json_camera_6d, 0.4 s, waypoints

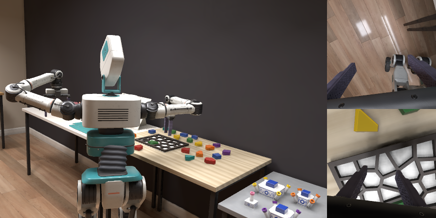R 32 178 2185, -7 98 18, 36 19 -91, 69. L -694 33 1893, -5 98 19, 87 -5 50, 128. Base. Camera 656, 5 -98 -19
{"right": {"position": [0.032, 0.178, 2.185], "rotation": [0.932, -0.005, 0.363, 0.357, 0.193, -0.914], "gripper": 0.069}, "left": {"position": [-0.694, 0.033, 1.893], "rotation": [-0.496, -0.194, 0.846, 0.867, -0.050, 0.496], "gripper": 0.128}, "base": [0.000, 0.000, 0.000]}

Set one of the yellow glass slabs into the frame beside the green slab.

{"right": {"position": [0.115, 0.180, 2.272], "rotation": [0.943, -0.014, 0.333, 0.329, 0.200, -0.923], "gripper": 0.069}, "left": {"position": [-0.694, 0.033, 1.893], "rotation": [-0.496, -0.194, 0.846, 0.867, -0.049, 0.496], "gripper": 0.128}, "base": [0.000, 0.000, 0.000]}
